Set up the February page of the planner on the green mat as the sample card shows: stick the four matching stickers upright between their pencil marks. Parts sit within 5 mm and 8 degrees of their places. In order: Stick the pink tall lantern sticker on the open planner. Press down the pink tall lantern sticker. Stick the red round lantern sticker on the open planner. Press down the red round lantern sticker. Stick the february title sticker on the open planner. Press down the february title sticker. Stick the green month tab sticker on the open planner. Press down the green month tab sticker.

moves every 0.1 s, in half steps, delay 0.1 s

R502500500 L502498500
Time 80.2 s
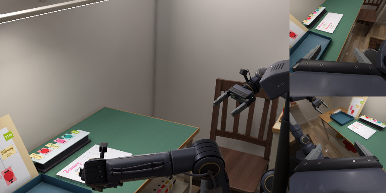C521 R584672658421547460455500589110e677657619 L469696560500559581598516488110e546652518

R502496500 L502496500
R500488498e500488500 L502488500e500488500
R500476498e500474500 L500476498e500474500
R502466500e500464500 L500464498e500464500
R502456500e500460500 L502456500e500460500
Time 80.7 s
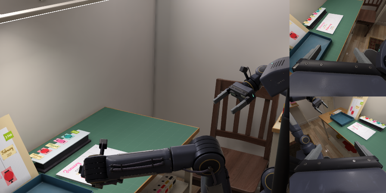C521 R584667658421547460455500589110e677652619 L469691560500559581598516488110e546648518

R502448498e500460502 L502448500e502460500
R502450498e500460502 L502448500e502460500
R502456500e498460500 L502456498e500460500
R500464500e500460500 L500462498e500460500
R500462500e500458500 L500460500e500458500
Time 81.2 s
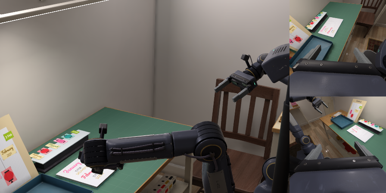C521 R585655658421547460454500589110e677643620 L469679560500559581598516488110e547639518

R502458500e500458500 L500458500e500458500
R502456498e500458500 L502458500e500458500
R502458498e500458500 L502458498e500458500
R502458500e500458500 L502458498e500458500
R502460500e500460500 L502458500e500460500
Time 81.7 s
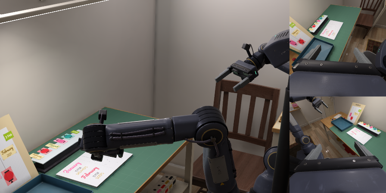C521 R585642658421547460454500589110e677629620 L469667560500559581598516488110e547625518

R500460498e500460500 L502460500e500460500
R500460498e500460500 L500458500e500460500
R502458500e500460500 L500458500e500460500
R502458500e500460500 L502458498e500460500
R502460500e500460500 L502460498e500460500
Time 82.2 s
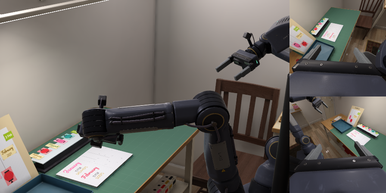C521 R584631658421547460455500589110e677618620 L469655560500559581598516488110e547614518

R502466498e500460498 L502464500e500460500
R502476498e502464498 L500476500e498464500
R502488500e502480498 L500488500e498480500
hold
hold
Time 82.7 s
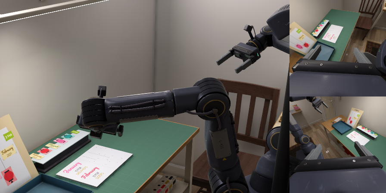C521 R585626658421547460455500589110e677611619 L469650560500559581598516488110e546607518

R500496498 L502496498
hold
hold
B503498498
B509494492
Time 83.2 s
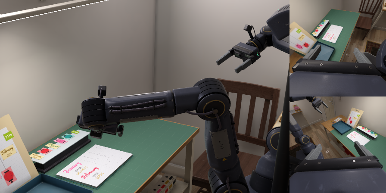C521 R585626658421547460455500589110e677611620 L469650560500559581598516488110e546607519

B518488484
B527482476
R500502508 B535476469
L501500506 B541471463
B546468459
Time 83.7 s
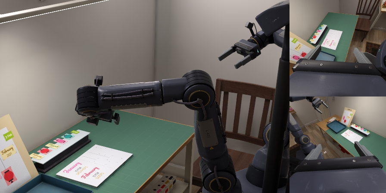C521 R590626679417547468464500593110e678611632 L465650594508559581596516478110e538607544

B550465455
B552463452
B553462451
B552463453
B551464454
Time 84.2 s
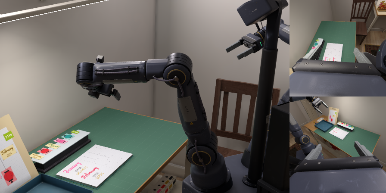C521 R602626713413547482479500598110e681611649 L465650649521559578591516463110e530607583

B546468459
B542471463
B534476469
B526482476
B518488484
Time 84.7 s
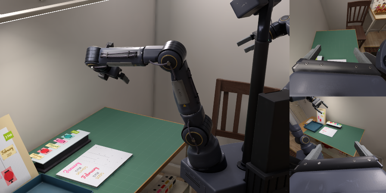C521 R618626741412546494494500600110e688611667 L473650697532559574585516450110e528607625

B510494492
hold
hold
hold
hold
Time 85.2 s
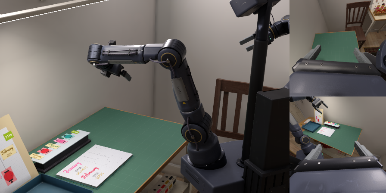C521 R620626744412547496496500600110e689611671 L475650703534559574584516449110e528607633

hold
hold
L498502500500498500500
L485516501498490500500
L469532504496480501500
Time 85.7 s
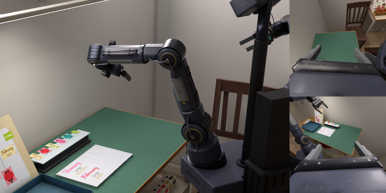C521 R621626744412547496496500600110e689611671 L473652704531559574586516451110e528607633

L456544507494472501500
L445554509492464498460
L437566510490458498460
L429574510490454500460
L425576509490450498500
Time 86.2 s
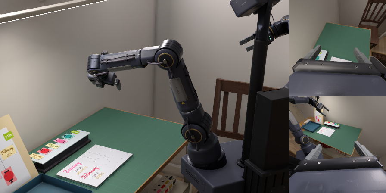C521 R621626744412547496496500600110e689611671 L457668707505565576598512483108e524608635

L425576509491448496460
L423578509491448496460
L421580506491448496464
L425580507491450494500
L425580507491448492500
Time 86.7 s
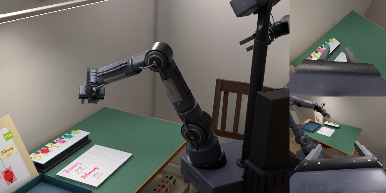C521 R620626744412547496496500600110e689611671 L436690709475572565595507529043e514613642

L425578507493448493500
L425578505493448493500
L425578505493448493500
L427576506496450491500
L436568505498454491500
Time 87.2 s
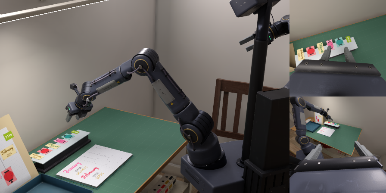C521 R620626744412547496496500600110e689611671 L417710711457578545575503567043e504621656

L442562504497458493500
L452552505499462496500
L463542503499470496500
L479532502500484498500
L494522501
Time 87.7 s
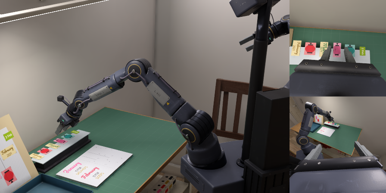C521 R620626744412547496496500600110e689611671 L403727712450582528548500588043e497637677

L500514498500498500500
L502508498
hold
hold
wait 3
L503496496
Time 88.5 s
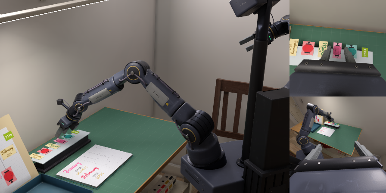C521 R620626744412547496496500600110e689611671 L403729712449582527547500588043e496638678

hold
hold
hold
L493510503
L486522507
L484526507
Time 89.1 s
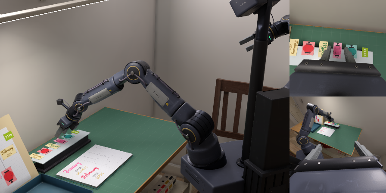C521 R620626744412547496496500600110e689611671 L402731712450582527547500588043e495641679

L487522505
L493520503
L500516500
L502506500
hold
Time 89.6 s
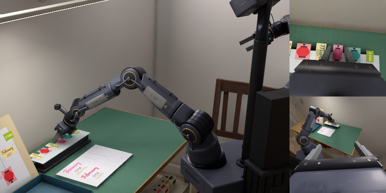C521 R620626744412547496496500600110e689611671 L400737714450582527547500588043e492645680

hold
L500498498500500500480
hold
hold
L502498498
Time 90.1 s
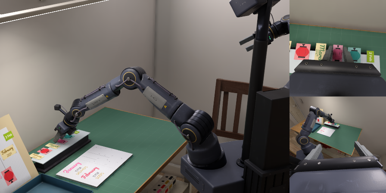C521 R620626744412547496496500600110e689611671 L400737714450582527547500588034e492645680

hold
hold
L502494500
L502486500
L500476498
L500468498
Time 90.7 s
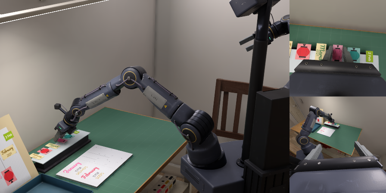C521 R620626744412547496496500600110e689611671 L400735714450582527547500588033e493645680

L502470498
L502484498
hold
hold
hold
L506490499500514500500
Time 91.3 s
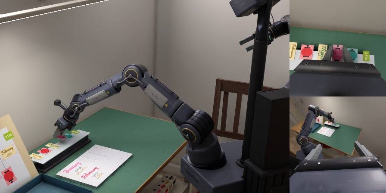C521 R620626744412547496496500600110e689611671 L400731714450582527547500588033e494642680

L513484497500528500500
L520482490502538502500
L531486488502546500500
L539488488502552500500e482488419
L544492484502558500500
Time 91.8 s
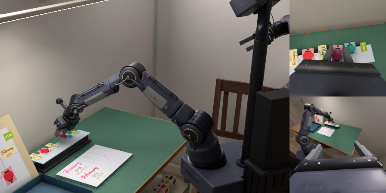C521 R620626744412547496496500600110e689612671 L405728712460582542573500569033e490638663

L547494481502564500500
L551496480502566500500
L551496480502566500500
L551498478502566498500
L552500476502564498500
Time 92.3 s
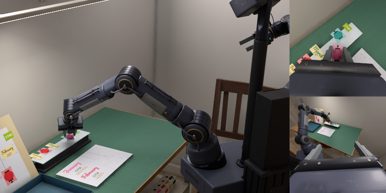C521 R620626744412547496496500600110e689612671 L418727707491581559599501515033e486640649

L554500474502566498500
L553500472502566498500
L553498472500566498500
L551500472500564498500
L551500472500564498500
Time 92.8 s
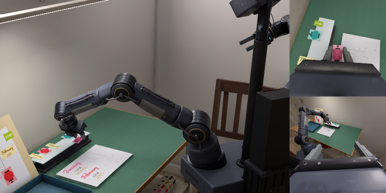C521 R620626744412547496496500600110e689612671 L431727701525579556591500459033e483645646

L551500470500566498500
L551500470500566498500
L550502467500566498500
L548504467500566498500
L546508466500566498500
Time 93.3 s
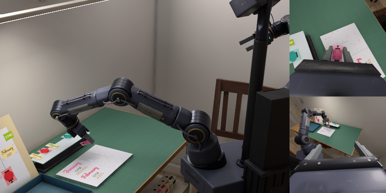C521 R620626744412547496496500600110e689612671 L445727691555578528545500411033e480651651

L544512466500566498500
L541518468500566498500
L535520470498564500500
L530522471498558500500
L525522477500552498500
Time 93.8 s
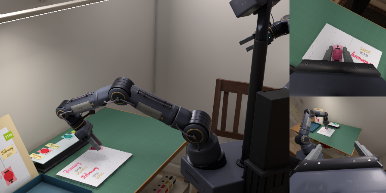C521 R620626744412547496496500600110e689612671 L455732683563577490485500401033e481651657

L518520481500544498500
L511518486498536500500e500502508
L508520491500522502500e496506501
L503520495e497508504
L502516498500500500500e497510504
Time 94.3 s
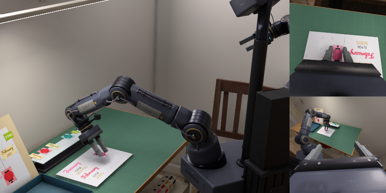C521 R620626744412547496496500600110e689612671 L459738679557577470454500411033e481652660

L502508500e498506502
hold
hold
hold
hold
L506512499500498500500
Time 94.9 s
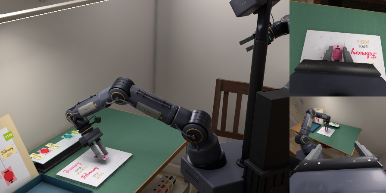C521 R620626744412547496496500600110e689611671 L459740679557577471454500411033e481653660

L509526498500496500500
L507524497
L504516499500500500510
L502506498500500500509
hold
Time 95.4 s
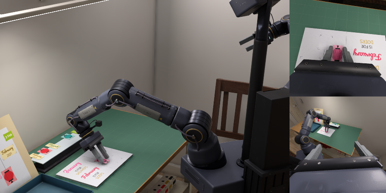C521 R620626744412547496496500600110e689611671 L460745679558576471456500410034e480656660

hold
L502496500
L503490505
L503484513
L507488528
